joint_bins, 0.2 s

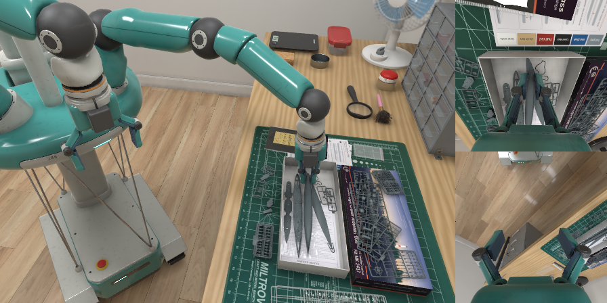R joints -33 46 75 -18 72 40, 504 39 990, 0 0 -100, 0 100 0, 96. L joints 24 67 38 -26 62 -59, 631 477 772, 7 12 -99, 69 71 13, 14. Torso joints 515. Camera 978 -24 1402, -60 41 -69, 57 82 0

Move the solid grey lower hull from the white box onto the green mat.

128 128 128 128 128 128 255 128 128 128 128 128 128 0 128
